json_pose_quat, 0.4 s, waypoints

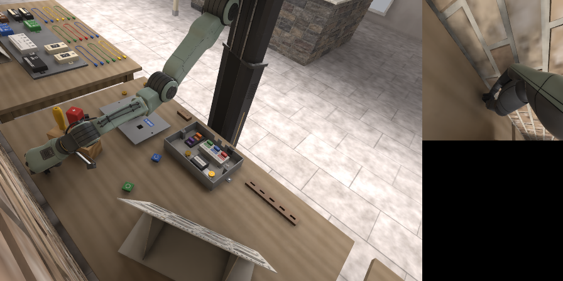R 853 158 35, 15 -52 -84, 98 16 8, 1, tips 19 43 148, 22 73 150, 8 53 79, -13 50 71. Base. Camera 728 876 835, -47 -53 -71, -84 51 17
{"arm": {"position": [0.853, 0.158, 0.035], "rotation": [0.237, 0.631, 0.723, -0.153], "gripper": 0.001, "thumb": [0.019, 0.043, 0.148], "index": [0.022, 0.073, 0.150], "middle": [0.008, 0.053, 0.079], "ring": [-0.013, 0.050, 0.071]}, "base": [0.000, 0.000, 0.000]}

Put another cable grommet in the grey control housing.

{"arm": {"position": [0.852, 0.157, 0.078], "gripper": 0.000, "thumb": [0.022, 0.064, 0.141], "index": [0.025, 0.051, 0.142], "middle": [0.008, 0.053, 0.077], "ring": [-0.013, 0.051, 0.067]}, "base": [0.000, 0.000, 0.001]}
